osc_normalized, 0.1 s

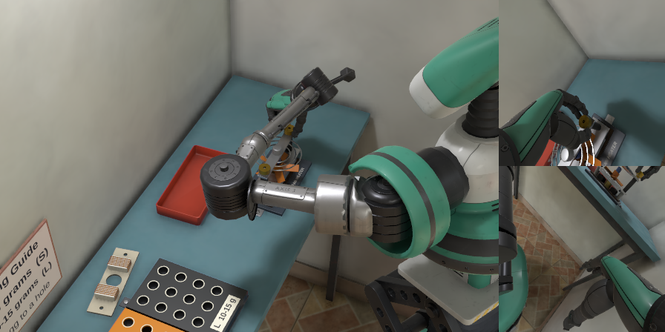R 262 -200 693, 0 0 -100, 71 71 0, 96, tips 15 -12 123, 21 106 124, 4 106 125, -12 107 122, -28 104 102. L 507 82 918, 0 1 -100, -100 -4 0, 24, tips 14 -27 124, 25 -66 125, 6 -66 125, -10 -41 58, -22 -41 52. Base. Camera -554 938 2123, 59 -41 -70, -57 -82 0

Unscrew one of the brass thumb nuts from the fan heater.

[0.000, 0.000, 0.000, 0.000, 0.000, 0.000, -1.00, 0.000, 0.000, 0.000, 0.000, 0.000, 0.000, 0.000, 0.000, 0.000, 0.000, 0.000, 0.000, 0.000, 0.000, 0.000, 0.003, 0.001, -0.004, 0.006, 0.000, -0.313, 0.48, 0.000, 0.000, 0.000, -0.007, -0.004, 0.000, 0.000, 0.000, 0.000, 0.000, 0.000, 0.012, 0.005, 0.006, 0.012, 0.000, 0.000, 0.000]
